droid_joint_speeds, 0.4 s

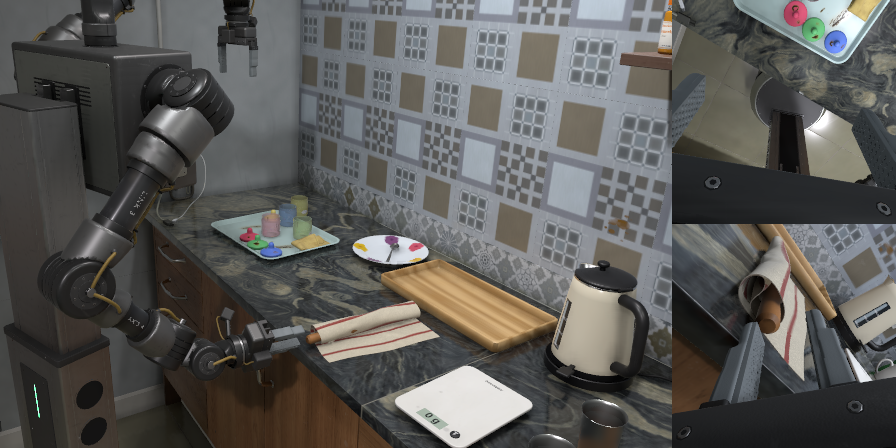R joints -48 -4 8 99 16 36 128, 208 -384 34, 93 -37 -3, -12 -39 91, 33. L joints 133 4 -135 63 -77 55 138, 605 183 520, 0 0 -100, 0 -100 0, 110. Torso joints 908. Camera -699 -1143 724, 76 55 -34, 60 -80 4

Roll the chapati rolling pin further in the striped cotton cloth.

[0.00, 0.22, -0.35, -0.04, 0.50, -0.05, -1.85, 0.70, 0.01, 0.00, 0.00, 0.00, 0.00, 0.01, -0.01, 0.00, -0.003]
